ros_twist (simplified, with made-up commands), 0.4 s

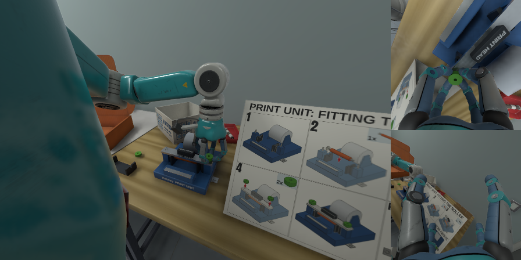R 430 -166 422, 40 91 -7, 85 -40 -36, 126, tips 0 -73 123, 72 0 123, 0 72 123, -72 0 123. L 341 299 87, 0 0 -100, -44 90 0, 21, tips 0 17 122, 17 0 122, 0 -17 122, -16 0 122. Base. Head 54 27. Camera 130 74 333, 52 72 -46, 81 -59 0

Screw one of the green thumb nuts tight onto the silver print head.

right_twist: {linear: {x: 0.000, y: 0.000, z: 0.000}, angular: {x: 0.00, y: 0.00, z: 0.00}}
right_gripper: {position: 0.126}
right_thumb: {thumb_x: 0.000, thumb_y: 0.000, thumb_z: 0.000}
right_index: {index_x: 0.000, index_y: 0.000, index_z: 0.000}
right_middle: {middle_x: 0.000, middle_y: 0.000, middle_z: 0.000}
right_ring: {ring_x: 0.000, ring_y: 0.000, ring_z: 0.000}
left_twist: {linear: {x: 0.000, y: -0.003, z: 0.000}, angular: {x: 0.01, y: -0.01, z: -1.88}}
left_gripper: {position: 0.005}
left_thumb: {thumb_x: 0.000, thumb_y: -0.010, thumb_z: -0.006}
left_index: {index_x: -0.018, index_y: 0.000, index_z: -0.011}
left_middle: {middle_x: 0.000, middle_y: 0.017, middle_z: -0.010}
left_ring: {ring_x: 0.015, ring_y: 0.000, ring_z: -0.011}
cmd_vel: {linear: {x: 0.000, y: 0.000}, angular: {z: 0.000}}
head: {pan: 0.00, tilt: 0.00}
